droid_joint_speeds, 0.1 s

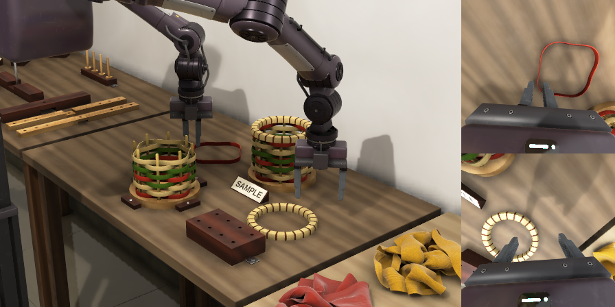R joints 73 38 -114 57 -53 6 70, 540 -340 70, 0 0 -100, 71 -71 0, 84. L joints 72 15 -117 58 -54 1 10, 526 133 50, 0 0 -100, 80 -60 0, 19. Torso joints 901. Base. Camera -565 -1444 821, 56 73 -39, 79 -61 -1

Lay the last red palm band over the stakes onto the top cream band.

[0.00, 0.00, 0.00, 0.00, 0.00, 0.00, 0.00, 0.24, -0.08, -0.05, -0.02, -0.12, 0.06, 0.01, -0.04, 0.83, -0.001, 0.000, 0.000, 0.00]
